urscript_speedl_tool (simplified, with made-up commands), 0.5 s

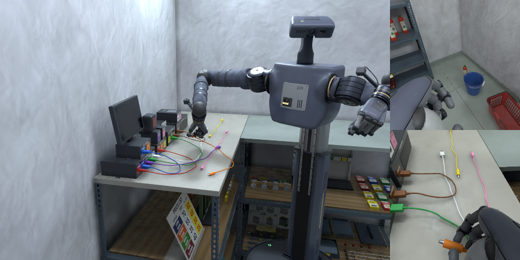R -22 558 1728, -50 85 15, 61 23 76, 2, tips 18 34 106, 18 57 108, 7 45 65, -10 42 58, -22 41 52. L 490 327 1050, -45 86 22, 43 0 90, 15, tips 17 -26 106, 17 -68 108, 7 -44 74, -10 -40 66, -21 -39 60. Base. Camera 636, 0 29 96, 100 0 0

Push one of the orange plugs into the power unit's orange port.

right: speedl(in_tool([0.008, -0.126, 0.117, 0.42, -0.17, -0.50]), a=5)
right: rq_move(255)
right: set_thumb([0.000, 0.008, -0.004])
right: set_index([0.000, -0.008, -0.004])
right: set_middle([0.000, 0.000, -0.002])
right: set_ring([-0.002, 0.000, 0.000])
right: set_little([-0.001, 0.000, -0.002])
left: speedl(in_tool([0.000, 0.000, 0.000, 0.00, 0.00, 0.00]), a=5)
left: rq_move(215)
left: set_thumb([0.000, 0.000, 0.000])
left: set_index([0.000, 0.000, 0.000])
left: set_middle([0.000, 0.000, 0.000])
left: set_ring([0.000, 0.000, 0.000])
left: set_little([0.000, 0.000, 0.000])
set_base([0.000, 0.000, 0.000])
